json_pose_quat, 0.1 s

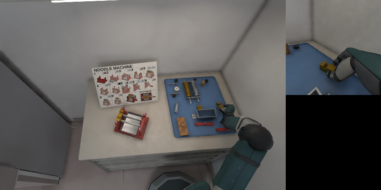R 366 -577 23, 54 -20 -82, -15 -98 14, 8, tips 17 32 123, 15 65 125, 7 45 63. Base. Camera 267 179 1012, 43 -30 -85, -57 -82 0
{"arm": {"position": [0.366, -0.577, 0.023], "rotation": [0.087, 0.951, -0.050, 0.291], "gripper": 0.008, "thumb": [0.017, 0.032, 0.123], "index": [0.015, 0.065, 0.125], "middle": [0.007, 0.045, 0.063]}, "base": [0.000, 0.000, 0.000]}

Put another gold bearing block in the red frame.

{"arm": {"position": [0.367, -0.577, 0.023], "rotation": [0.065, 0.981, 0.047, 0.178], "gripper": 0.000, "thumb": [0.017, 0.039, 0.121], "index": [0.016, 0.057, 0.123]}}
